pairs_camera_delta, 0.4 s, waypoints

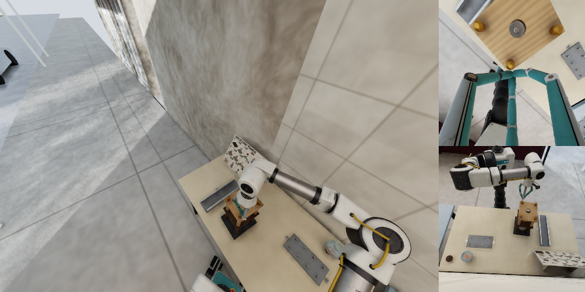R 115 329 725, 1 70 71, 81 41 -41, 0, tips 0 -4 199, 6 4 199, -6 4 200. Base. Camera 1147, 0 -70 -71

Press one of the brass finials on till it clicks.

position x=-2 y=+6 z=+10 rotation rx=+0.5 ry=-0.1 rz=+0.4 thumb thumb_x=+0 thumb_y=+3 thumb_z=-1 index index_x=-5 index_y=-2 index_z=-2 middle middle_x=+6 middle_y=-3 middle_z=-2 | base forward=+0 left=+0 turn_left=+0.0
